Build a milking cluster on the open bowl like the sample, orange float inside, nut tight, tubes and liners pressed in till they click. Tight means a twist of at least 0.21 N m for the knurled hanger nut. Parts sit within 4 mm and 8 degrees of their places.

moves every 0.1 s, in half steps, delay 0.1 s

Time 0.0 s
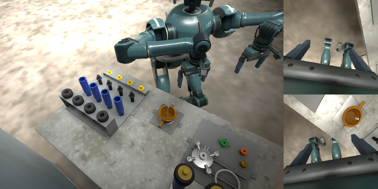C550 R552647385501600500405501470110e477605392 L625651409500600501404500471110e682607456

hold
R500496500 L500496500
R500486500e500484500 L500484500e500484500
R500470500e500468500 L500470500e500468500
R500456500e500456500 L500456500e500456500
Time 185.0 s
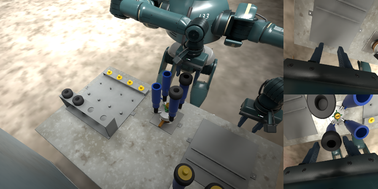C550 R542625373500600500416500554066e477566413 L595651327500600500413500550040e659595366

R444476502500502500500
R417496505500504500503e440500535
R397516506e429510541
R391526506502504501500e425518544
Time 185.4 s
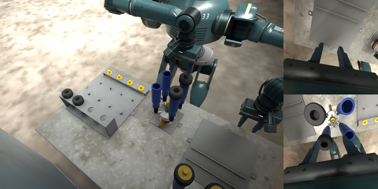C550 R531619374500600500417501555067e470564418 L595651327500600500413500550040e659595366

R390532508502504501500e427526545
R390532508500504500500e432526549
R390532508500504500500
R391532506499506502500
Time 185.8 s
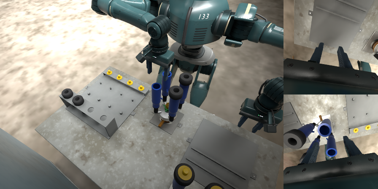C550 R508625375501600500418501557069e454569428 L595651327500600500413500550040e659595366

R391534506
R391532506502504501503
R388532507502504501500e459526551
R388532507500504500500e467522547
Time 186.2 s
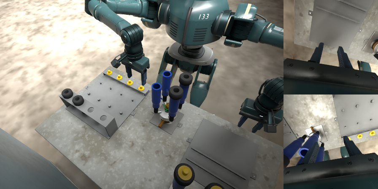C550 R486632376500600500420500560069e443575438 L595651327500600500413500550040e659596366

R393532506500504500500
R391532506500504500500
R391532506499504502500
R391532506499504502500
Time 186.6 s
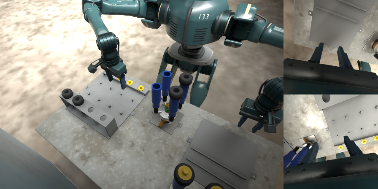C550 R463638376501600500422501562072e437580447 L595651327500600500413500550040e659596366

R393530506500504500503
R390532508500506500500e490518515
R391532506e494512511
R391532506499504502500e496518500
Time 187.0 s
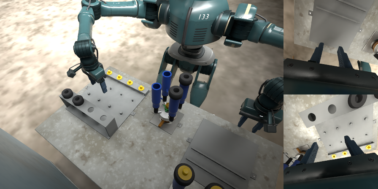C550 R440645377501600500424501565075e433586452 L595651327500600500413500550040e659596366

R393532504500504500500
R399534507500504500500
R412538505499504502500
R430546503
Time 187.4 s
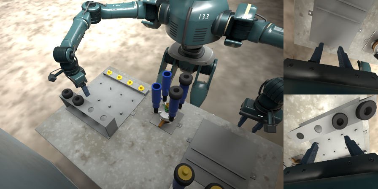C550 R418651378501600500426501567075e433590452 L595651327500600500413500550040e659596366

R457548501
R478546500
R494528500
hold
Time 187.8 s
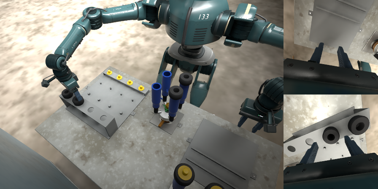C550 R407661379500600500426500568075e433595449 L595651327500600500413500550040e659596366

hold
hold
R500500500
R500508500
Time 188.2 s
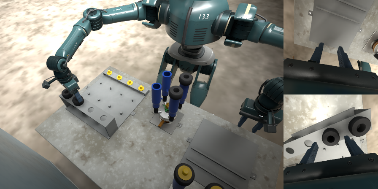C550 R407662379500600500426500568075e433596448 L595651327500600500413500550040e659596366

R500520500
R500530500502500501495
R501534498
R500534500500500500493
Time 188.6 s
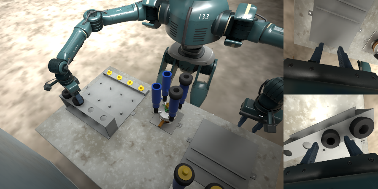C550 R407667378500600500426500568070e434598448 L595651327500600500413500550040e659596366

R500532500
R500524500
hold
hold
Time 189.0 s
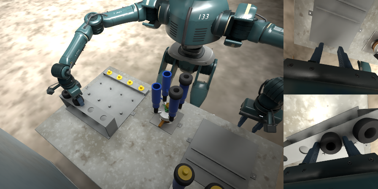C550 R407673379500600500426500568065e434601447 L595651327500600500413500550040e659596366

R500500500500500500472
R500500500
hold
hold
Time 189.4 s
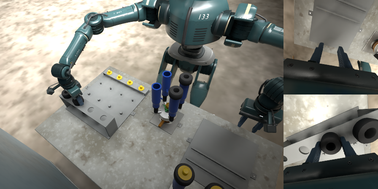C550 R407672378500600500426500568050e434601447 L595651327500600500413500550040e659596366

hold
hold
hold
R500474500
R500444500
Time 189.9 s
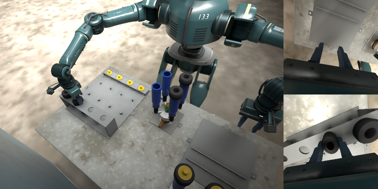C550 R407672378500600500426500568040e434601447 L595651327500600500413500550040e659596366

R501414498
R500402500e500452506
R500398500
R503402499
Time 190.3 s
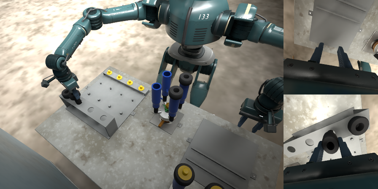C550 R407657378500600500426500568040e434594449 L595651327500600500413500550040e659595366

R520414497
R543424493
R569434492
R588442488
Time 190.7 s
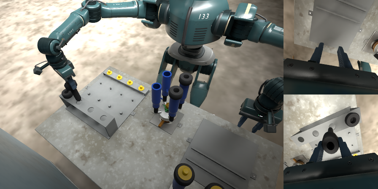C550 R411639378500600500426500568040e434586450 L595651327500600500413500550040e659595366

R599448486
R604452486e510468497
R606454487e514466492
R606456487
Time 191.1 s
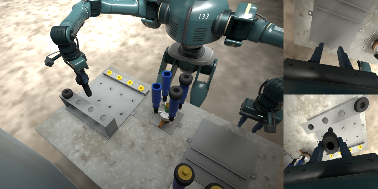C550 R431628376499600500426500568040e435580451 L595651327500600500413500550040e659595366

R606456487
R606454487
R606454487
R606454487
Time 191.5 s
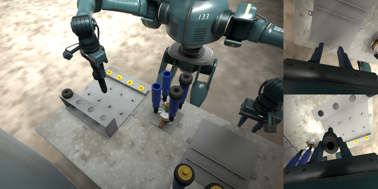C550 R453619374500600500427500568040e439573447 L595651327500600500413500550040e659596366

R604454486e534464466
R604454486498500499500e539460464
R606454487e545462461
R606456487e550466459
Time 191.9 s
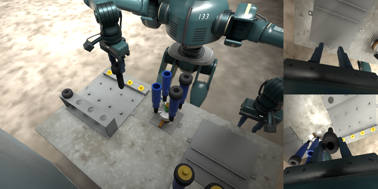C550 R475609371500600500427500568040e446566440 L595651327500600500413500550040e659595366

R604456486
R602458485500500500500
R597466488
R588478488
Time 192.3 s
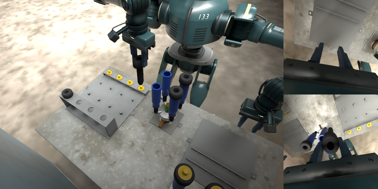C550 R497600369500600500427500568040e457560431 L595651327500600500413500550040e659596366

R560500493
R534518496
R513518499
hold
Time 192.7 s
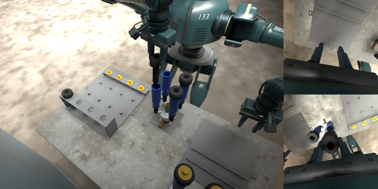C550 R510599367500600500427500568040e465558426 L595651327500600500413500550040e659596366

hold
R500500500
R500502500
R500512500
R500522500
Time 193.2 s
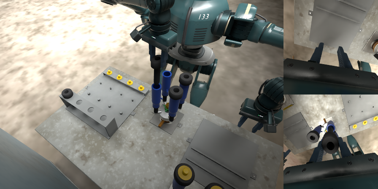C550 R511600367500600500427500568040e465558426 L595651327500600500413500550040e659596366

R500526500e496504500
R499526502
R499536502
R500550500
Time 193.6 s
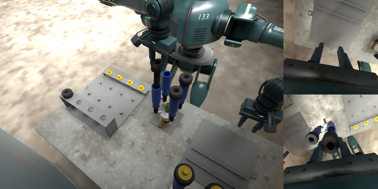C550 R511605367500600500427500568040e464559426 L595651327500600500413500550040e659596366

R500558500
R500558500
R500558500
R500558500
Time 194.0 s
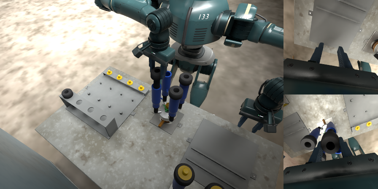C550 R511616367500600500427500568044e461564424 L595651327500600500413500550040e659596366

R500552500e494516493
R500544500e498512495
R502534501
R500528500
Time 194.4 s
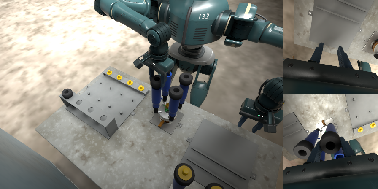C550 R511627367500600500427500568050e460568423 L595651327500600500413500550040e659595366

R500522500
R500526500
hold
R500526500
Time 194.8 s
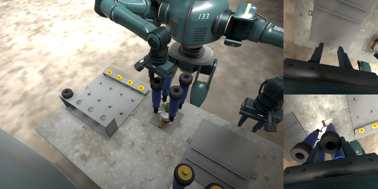C550 R511630367500600499427501568052e459569422 L595650327500600499413500550040e659595366

hold
hold
R500512500
R500502500503500499514
R500498500
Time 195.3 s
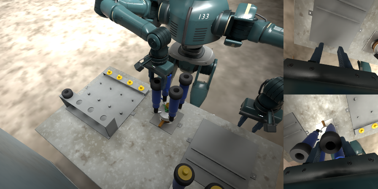C550 R511630367500600499427500568052e459569422 L595651327500600500413500550040e659596366

R500498500
hold
hold
hold
R500474500
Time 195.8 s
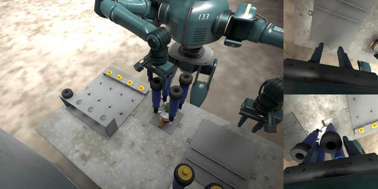C550 R511630367500600500427500568066e459569422 L595651327500600500413500550040e659596366

R498450499
R490442503
R476456506500502500500
R446476512500504500500e473490532
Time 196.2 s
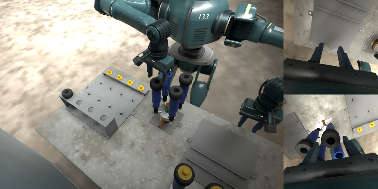C550 R510622368500600500427500568066e460567424 L595651327500600500413500550040e659596366

R419498516500506500503e456502543
R400518520500506500500e445516550
R395530522500506500500e444524552
R395538524502506501500e448528553
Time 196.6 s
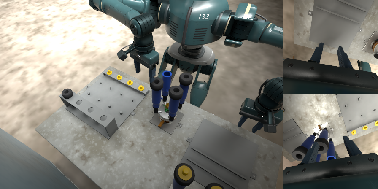C550 R495620370500600499429501570069e451567432 L595651327500600500413500550040e659595366

R395538522502506501500e454528553
R395536522500506500500e459528553
R395534522500506500500
R393536523500508500500
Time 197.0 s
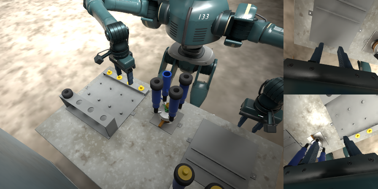C550 R473628375500600500432500573069e441573443 L595651327500600500413500550040e659596366

R393538523502508501503
R393536522499506502500
R395536522499506502500e482520536
R395536522500506500500
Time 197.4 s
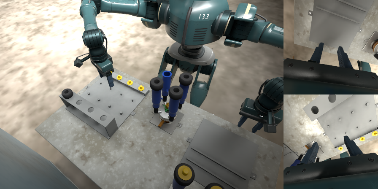C550 R451635379500600500436500577072e435579453 L595651327500600500413500550040e659596366

R395536522500506500500
R395536522500508500500
R395534522500508500503
R395534522501506503500
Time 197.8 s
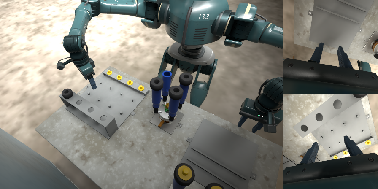C550 R429643383501600500440501580072e432584459 L595651327500600500413500550040e659596366

R395536522501506503500
R395536522500506500500
R398536521500506500500
R407540518499506502500
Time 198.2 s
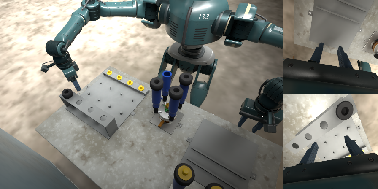C550 R407650388501600500443500582075e431589459 L595651327500600500413500550040e659596366

R422544515499506502500
R444546511
R466544506
R484528503
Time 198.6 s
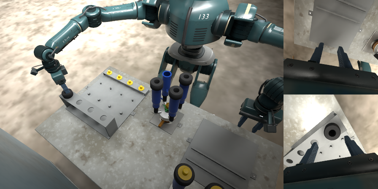C550 R390659391501600500447500584075e432595453 L595651327500600500413500550040e659596366

hold
R501500498
hold
hold
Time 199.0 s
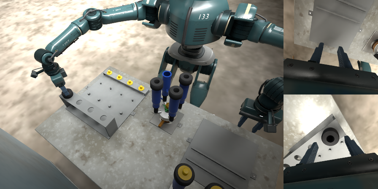C550 R388663391500600500446500584075e432597451 L595651327500600500413500550040e659596366

hold
R501512498
R499526497500502500495
R498534499
R500534500500500500491
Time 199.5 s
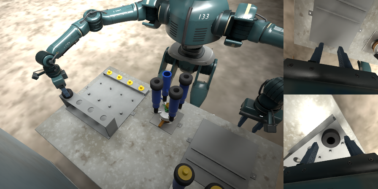C550 R388666391500600500447500585070e433599451 L595651327500600500413500550040e659596366

R500532500
R500528500
R500518500
R500508500
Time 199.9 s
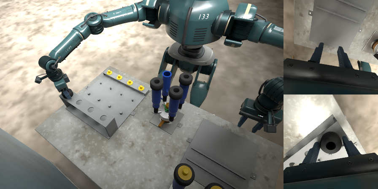C550 R388672391500600500447500585065e433602450 L595651327500600500413500550040e659596366

hold
R500500500500500500472
hold
hold
hold
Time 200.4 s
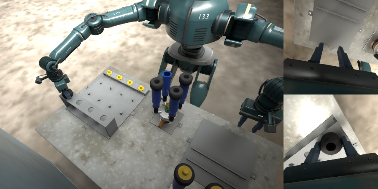C550 R388673391500600500447500585054e433603449 L595651327500600500413500550040e659596366

hold
hold
hold
hold
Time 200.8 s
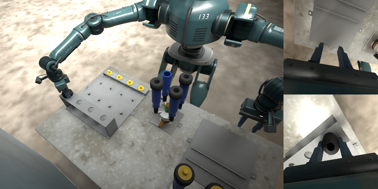C550 R388673391500600500447500585040e433602449 L595651327500600500413500550040e659596366

hold
R500474500e497478503
R500446500
R500418500
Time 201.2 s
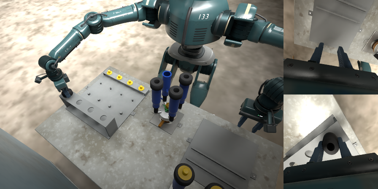C550 R388669391500600500447500585039e433601450 L595651327500600500413500550040e659596366

R500408500
R498402499
R503404499
R515414499
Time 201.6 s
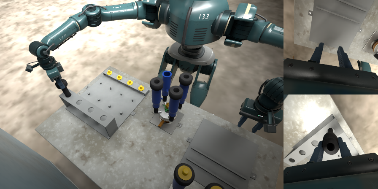C550 R388651391500600500447500585039e433593451 L595651327500600500413500550040e659595366

R533428498
R561440497
R583448495
R598456495
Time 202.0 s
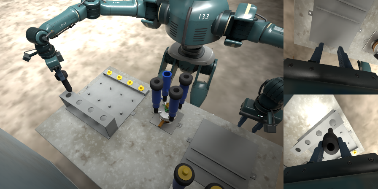C550 R397636391500600500447500585039e432585456 L595651327500600500413500550040e659595366

R603462492e500474534
R605466493
R607466494
R607466494
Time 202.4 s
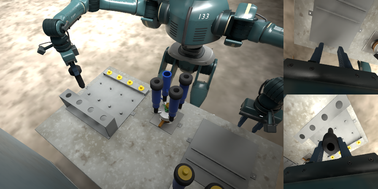C550 R418628390499600500447500585039e432580463 L595651327500600500413500550040e659595366

R607466496
R607464494
R605466493e513468488
R605466493e515466482
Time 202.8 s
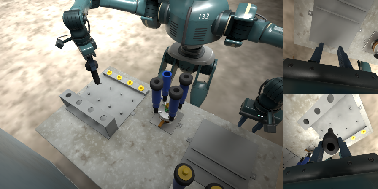C550 R441621389500600500447500585039e433576464 L595651327500600500413500550040e659595366

R605464493500500500500
R605464493
R605466493
R605466493
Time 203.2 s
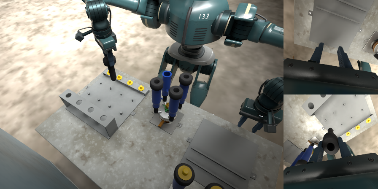C550 R462614388499600500447500585039e436570459 L595651327500600500413500550040e659595366

R605464495e531462463
R605464495e538458463
R605464493e542458458
R605464493e546460458
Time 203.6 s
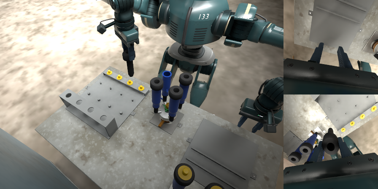C550 R484607387500600500447499585039e443562451 L595651327500600500413500550040e659595366

R605464493
R605466495
R603468494
R596478494498500499500
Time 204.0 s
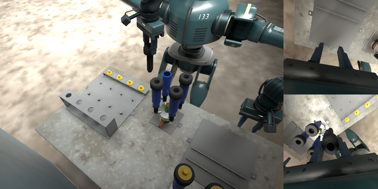C550 R506600386500600501447499585039e454554442 L595651327500600500413500550040e659595366

R585488496e553474469
R559506497e536484477
R533520498e518498486
R513520499e505504491
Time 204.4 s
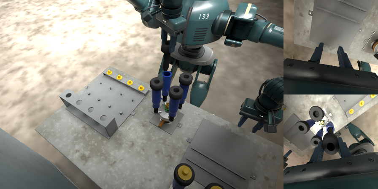C550 R522599386500600500447500585039e464549435 L595651327500600500413500550040e659595366

hold
hold
hold
R500512500
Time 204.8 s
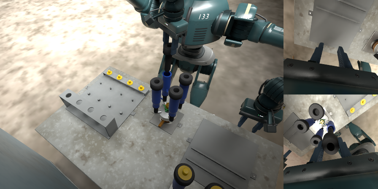C550 R523600386500600500447500585039e465550434 L595651327500600500413500550040e659595366

R501522503501500498500
R501526503
R499524502
R500536500
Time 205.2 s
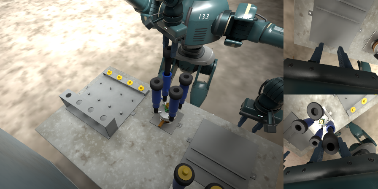C550 R523605386501600500447500585039e464551433 L595651327500600500413500550040e659595366

R500550500
R500558500
R500558500e495514490
R502558501
